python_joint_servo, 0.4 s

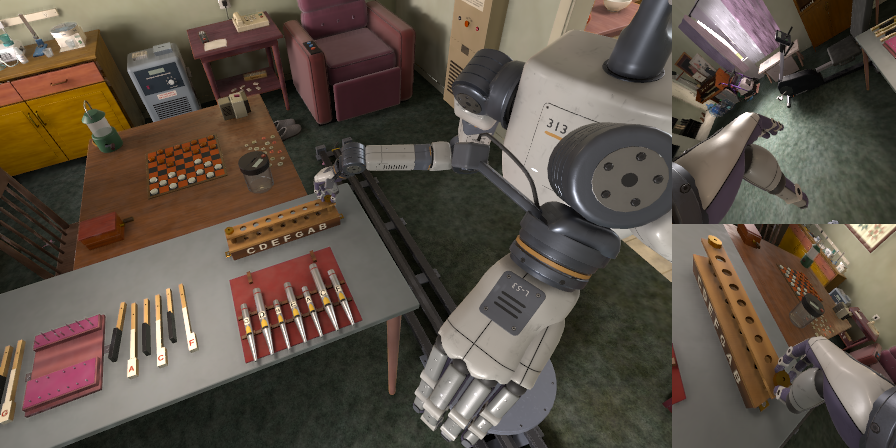R joints -27 12 50 105 5 -64 39, 203 -627 910, 0 0 -100, 23 -97 0, 14, tips 12 32 123, 25 62 125, -1 60 124, -10 43 56, -22 41 51. L joints 105 30 -72 97 72 -98 63, 573 88 1416, 0 0 -100, -100 0 0, 96, tips 15 12 123, 21 -106 124, 4 -106 125, -13 -107 122, -28 -104 102. Torso joints 897. Base. Camera 748 147 1816, -40 -55 -74, -74 67 -10
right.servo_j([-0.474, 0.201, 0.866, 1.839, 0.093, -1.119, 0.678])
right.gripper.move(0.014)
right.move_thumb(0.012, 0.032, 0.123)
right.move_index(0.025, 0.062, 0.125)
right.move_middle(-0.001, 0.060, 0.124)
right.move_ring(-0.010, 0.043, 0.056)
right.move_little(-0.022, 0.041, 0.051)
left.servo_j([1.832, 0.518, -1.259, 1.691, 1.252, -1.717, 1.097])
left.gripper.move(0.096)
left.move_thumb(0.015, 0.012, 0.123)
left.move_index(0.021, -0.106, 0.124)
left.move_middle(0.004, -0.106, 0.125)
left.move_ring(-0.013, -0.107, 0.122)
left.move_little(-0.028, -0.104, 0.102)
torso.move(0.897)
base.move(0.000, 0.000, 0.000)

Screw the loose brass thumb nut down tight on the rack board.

right.servo_j([-0.262, 0.198, 0.820, 1.772, -0.283, -1.496, 1.210])
right.gripper.move(0.000)
right.move_thumb(0.020, 0.070, 0.103)
right.move_index(0.020, 0.041, 0.116)
right.move_middle(0.005, 0.041, 0.114)
right.move_ring(-0.010, 0.043, 0.055)
right.move_little(-0.021, 0.041, 0.051)
left.servo_j([1.831, 0.522, -1.259, 1.698, 1.252, -1.717, 1.100])
